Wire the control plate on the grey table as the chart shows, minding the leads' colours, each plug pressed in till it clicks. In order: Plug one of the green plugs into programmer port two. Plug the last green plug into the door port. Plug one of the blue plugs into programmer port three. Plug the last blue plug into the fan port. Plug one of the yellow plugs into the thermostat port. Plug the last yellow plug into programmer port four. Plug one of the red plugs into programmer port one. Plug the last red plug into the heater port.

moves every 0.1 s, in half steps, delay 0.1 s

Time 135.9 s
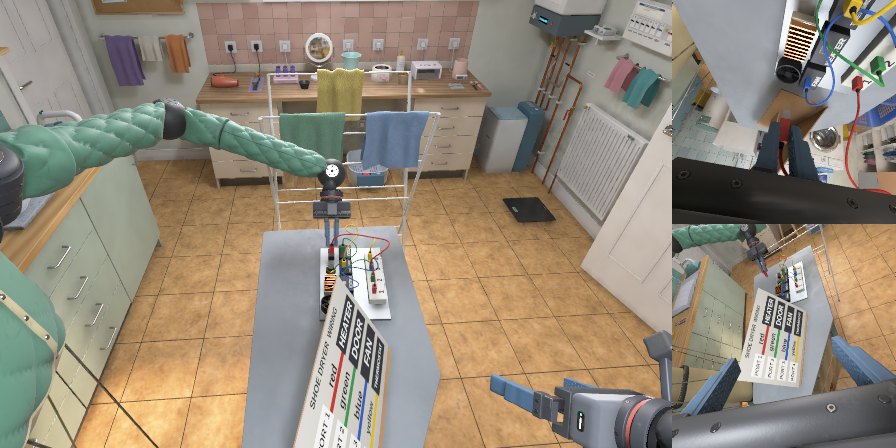C539 R560621319468564570594531514110e479635217 L494700468501573431600502503012e371622518

L514604508e555552468
L502580505
L497556501
L496524499
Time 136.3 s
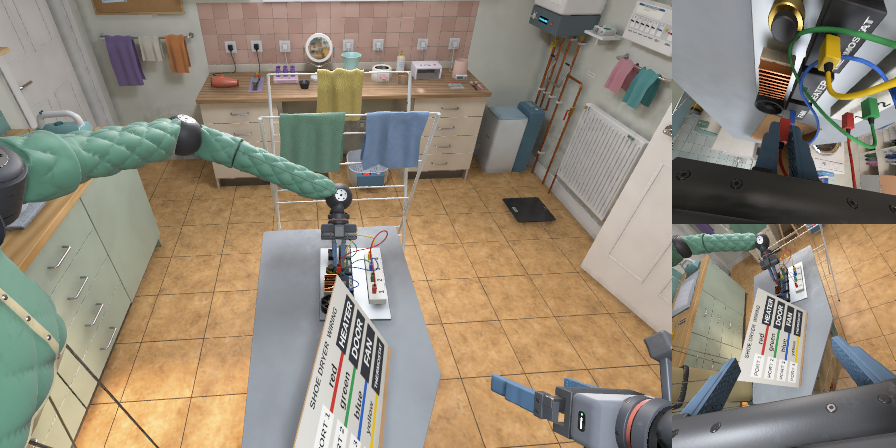C539 R561622319468564570594531515110e479636217 L498722470501572430600501503012e379631513

L497506497
hold
hold
hold
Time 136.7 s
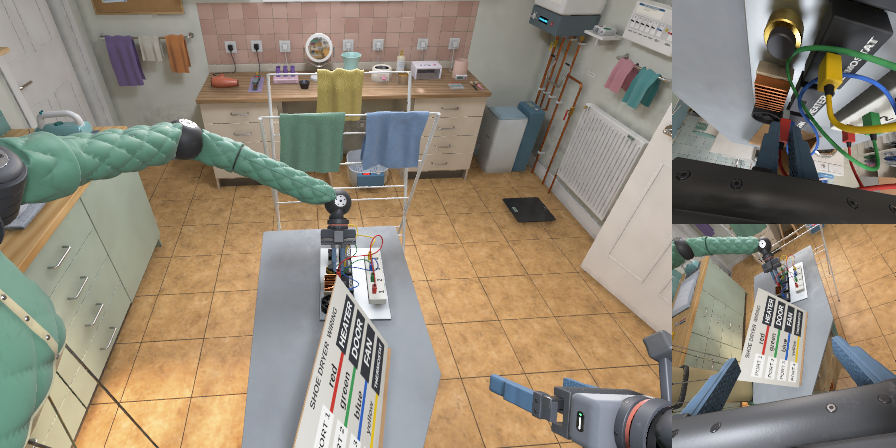C539 R560621318468564570594531515110e479636217 L498726470502572431600501503012e380633512

hold
hold
hold
hold
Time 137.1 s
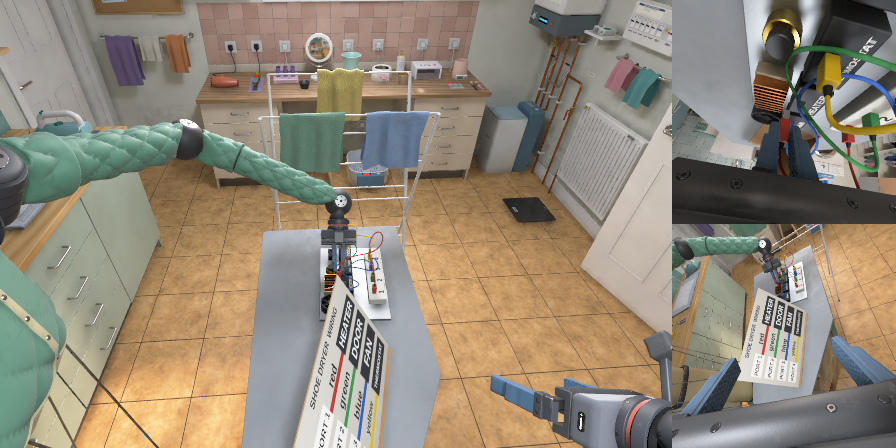C539 R560621319468564570594531515110e479636217 L498726470501572431600501503012e380633512

hold
hold
L501504498501502498500
L504512500
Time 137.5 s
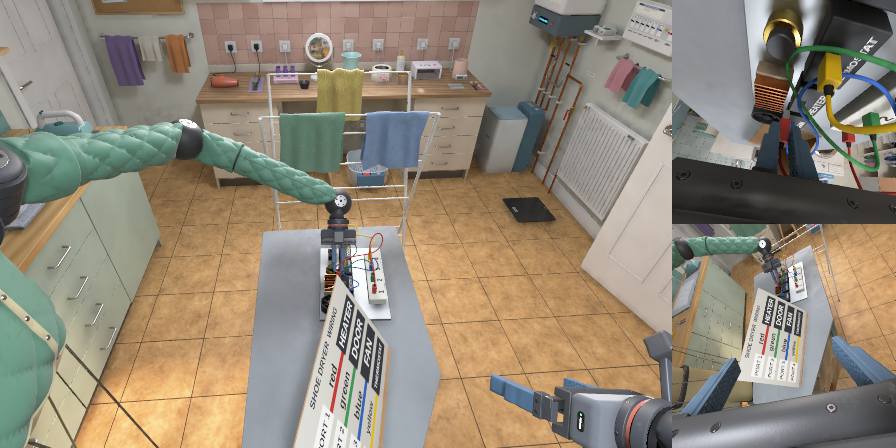C539 R560621319468564570594531515110e479636217 L498726470501572431600501503012e380633512

L506512500
L509508499
L511502498
L512500496
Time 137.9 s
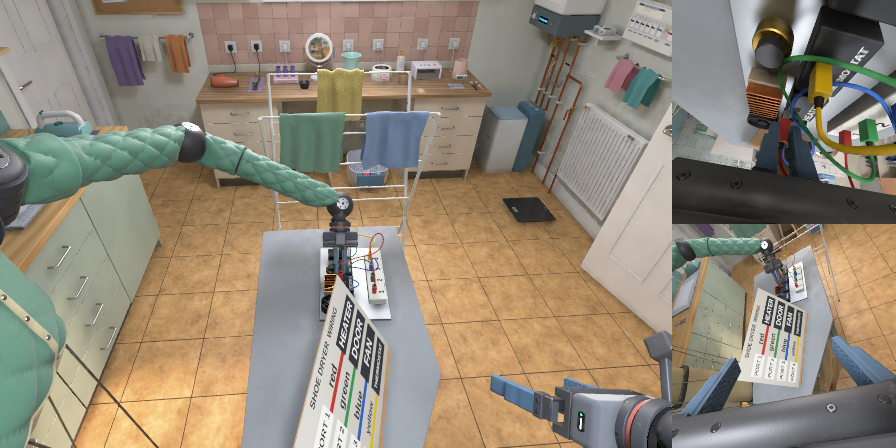C539 R560621319468564570594531515110e479636217 L500729470501572431600500502012e382635511

L511498498
L511496498
L507496498
L503498499
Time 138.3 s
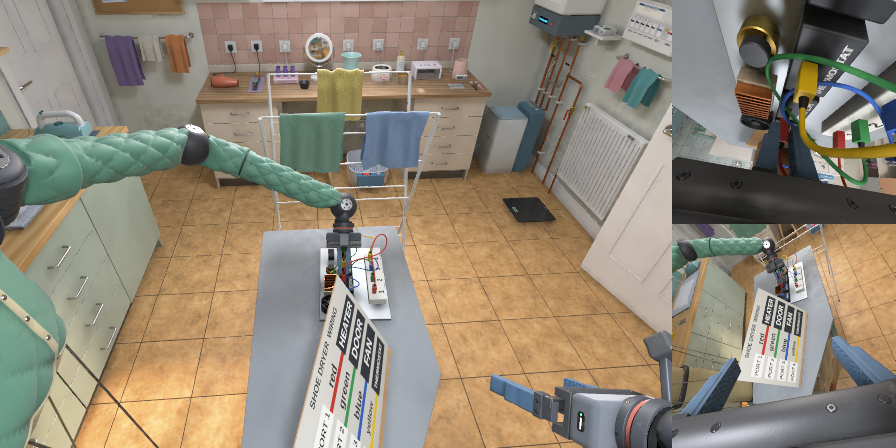C539 R560621319468564570594531515110e479636217 L503729470501572431600500502012e385636510

L499502497
L497506497
L497508497
L499506497e527508485
